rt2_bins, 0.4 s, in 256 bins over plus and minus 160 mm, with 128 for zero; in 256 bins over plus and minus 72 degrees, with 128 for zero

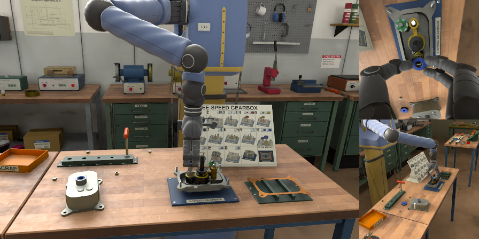R 806 -172 118, 0 0 -100, 100 -10 0, 24, tips 0 -26 159, 15 21 160, -15 21 160. Base. Camera 1659 -272 552, -95 6 -31, 6 100 2

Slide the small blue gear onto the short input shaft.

0 128 128 122 128 128 128 239 128 128 128 128 128 128 128 128 128 128 128 128
